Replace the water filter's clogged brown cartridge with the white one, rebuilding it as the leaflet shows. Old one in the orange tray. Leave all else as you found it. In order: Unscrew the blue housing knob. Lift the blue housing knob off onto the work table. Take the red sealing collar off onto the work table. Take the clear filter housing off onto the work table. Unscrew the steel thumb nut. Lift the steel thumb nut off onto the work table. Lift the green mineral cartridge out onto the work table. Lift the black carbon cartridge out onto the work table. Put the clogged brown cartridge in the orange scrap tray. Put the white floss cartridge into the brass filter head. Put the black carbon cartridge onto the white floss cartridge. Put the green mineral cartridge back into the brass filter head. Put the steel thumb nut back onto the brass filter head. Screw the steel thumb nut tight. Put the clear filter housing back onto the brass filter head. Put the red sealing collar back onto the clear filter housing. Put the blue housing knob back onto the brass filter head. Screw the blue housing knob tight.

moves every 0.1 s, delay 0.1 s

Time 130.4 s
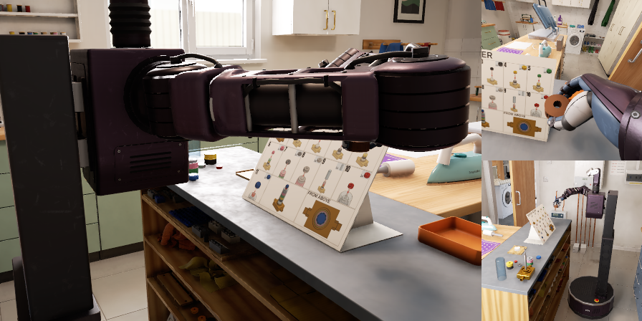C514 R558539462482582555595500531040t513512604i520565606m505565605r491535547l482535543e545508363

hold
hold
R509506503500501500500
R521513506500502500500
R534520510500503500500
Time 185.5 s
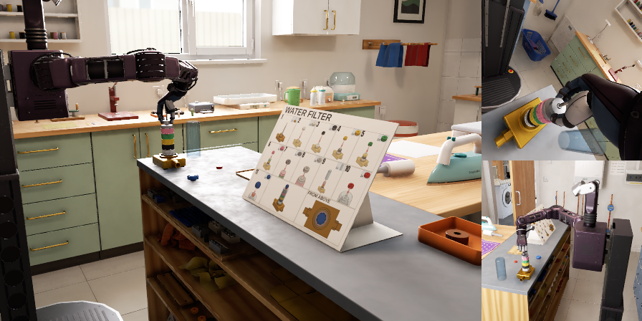C514 R434558660500600500427501569024t511520604i520557605m506556605r492534553l482533548e434505583

R498499500500551500500t503509498i499495499m499496498r500500498l501500498
R498499500500549500500t503511498i499494499m499495498r500500498e490479475
R498499500500547500500t504513497i499494498m500494498r499500498l501500498
R497499500500544500500t504515497i499492498r499500498l500500498e493479491
R497499500500542500500m500494498r500500498e498498495
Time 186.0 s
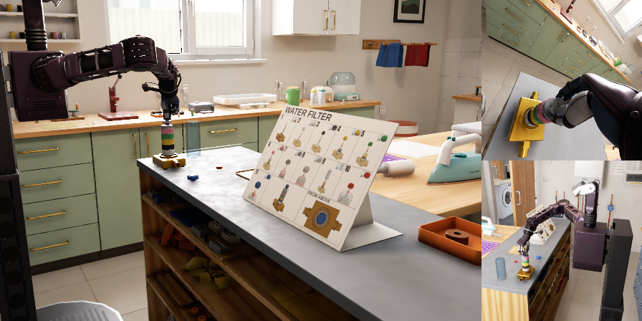C514 R434558660500600499503501600024t511520604i520557605m505556605r492533550l483533545e430495573

R497500501500544499500r500501498l500500498
R497499501500548499500t505514497m500493498r500501498l500501499
R497499501500551499500
R497499502500554499500e508495535
R497499502500555499500e504477550
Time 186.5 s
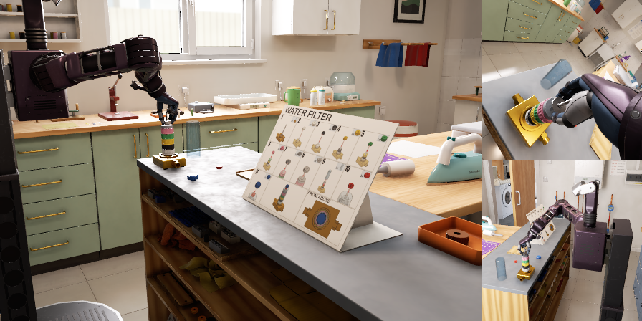C514 R434558659499600500577501564023t511521604i520557605m505557605r492534548l482534544e432496581

R497499502500556499500t506513496r500501499l500501499e496459562
R497499502499556499500e486451568
R497499502499557499500e477452570
R498499502499557499500e469458567
R498499502499556499500e466466561
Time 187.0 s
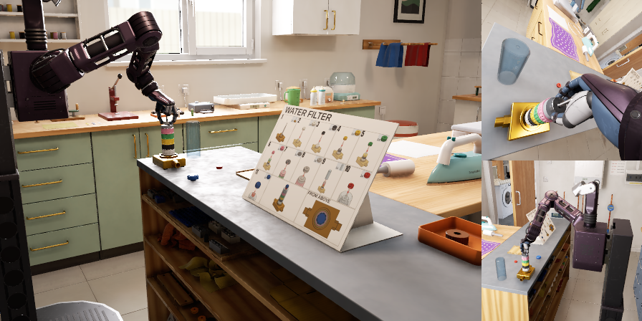C514 R433558659499600501596501471023t512521604i520557605m505557605r492535547l482535543e425475613

R499499502499552499500e473482547
R499499503500543500500e480491534
R499499503500529500500t502507499i499495499m500496499
R499499502500515500500t500501500i500499500m500499500
Rt500498500i500502500m500502500
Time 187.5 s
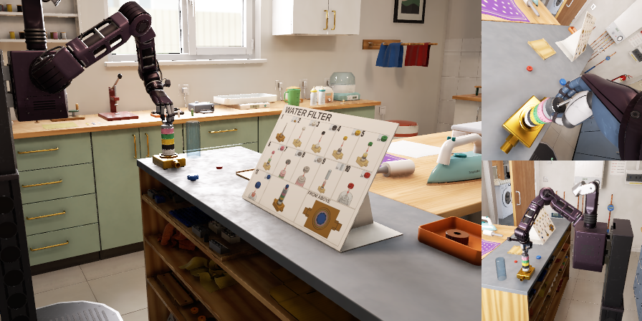C514 R433558659500600501560501420025t512520604i520558605m505557605r492535547l482535543e417470628

Rt501497500i500504500m500504500
R499499502t501494500i500507500m500508500r500500501l500500501
Rm500508500r500499503l500499503
Rm500505500
Ri500501500m500501500r500499506l500499504
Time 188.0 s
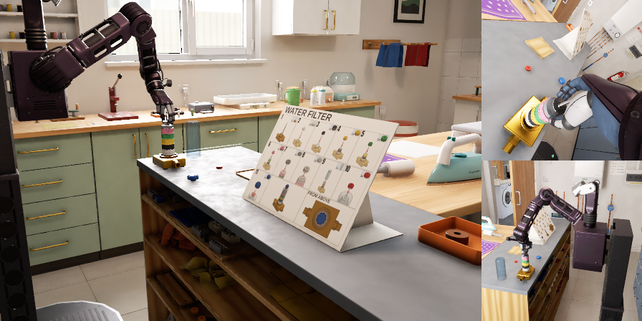C514 R433558660500600501559501420039t512514604i520565606m505566605r492534550l482534545e417470628

R498500500500495500500m500499500e497497501
R498500501500483500500l501499503
R499499501500469500500r500500502l501500502
R499499500500456500500e506493476
R499499499500449500500l500500501e511497466
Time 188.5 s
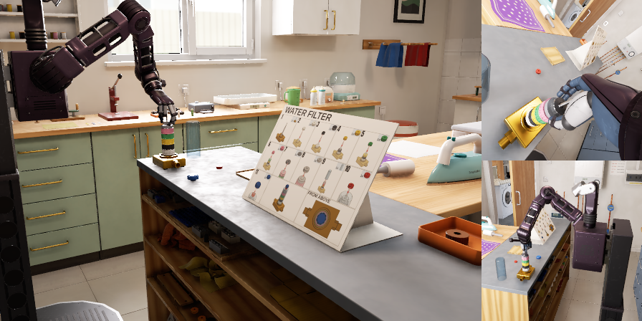C514 R434558660499600500586501448039t512514604i520565606m505565605r492534555l482533549e417467623

R498499500500445500500e517504456
R498500500500444500500e524515445
R498500501501444500500e529531433
R499500501501444500500e526544427
R500500500501445500500e518551427
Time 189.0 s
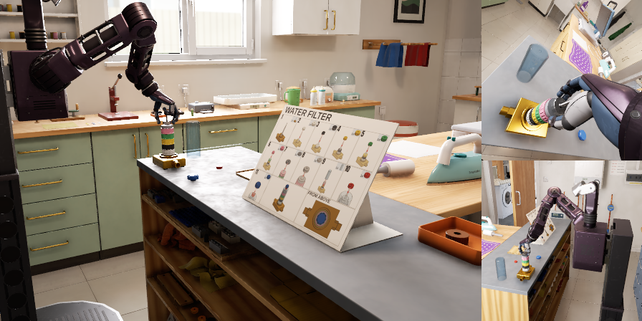C514 R433558660499600500590501543039t512513604i520565606m505565605r492534555l482533550e428478594

R501500500500446499500e508543439
R501500500500448499500
R499500501500451500500
R499499501501457501500
R500499501501463500500e500507493
